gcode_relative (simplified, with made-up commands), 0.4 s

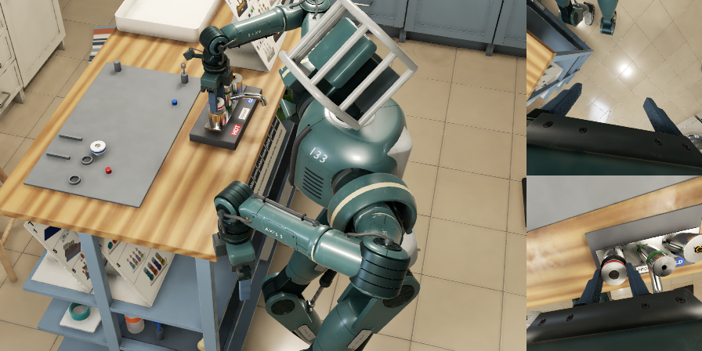R 243 -458 120, 1 0 -100, -53 -85 0, 41. L 342 238 256, 0 0 -100, 0 100 0, 110. Base. Camera 529 1164 1485, -18 -68 -71, -97 25 0

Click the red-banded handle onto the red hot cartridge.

T1 G91 G1 X-0.1 Y-0.1 Z3.5 A-0.1 B-0.2 C0.0 S55.8
